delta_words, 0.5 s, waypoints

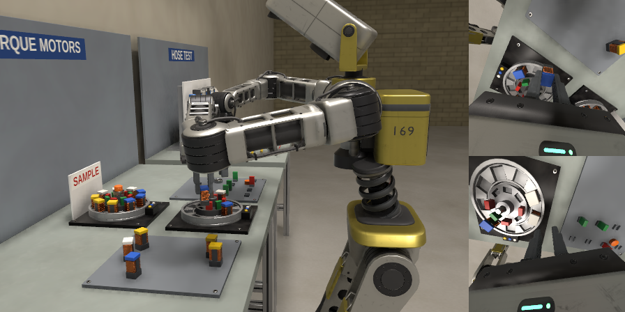R -39 316 1268, 0 100 0, -26 0 96, 21. L -84 310 1072, 0 100 0, -98 0 -21, 22. Base. Camera 422, 0 21 98, 100 2 0

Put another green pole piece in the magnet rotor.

R right 14 down 45 away 160 cw 25 L right 69 down 1 away 132 ccw 17 close 22
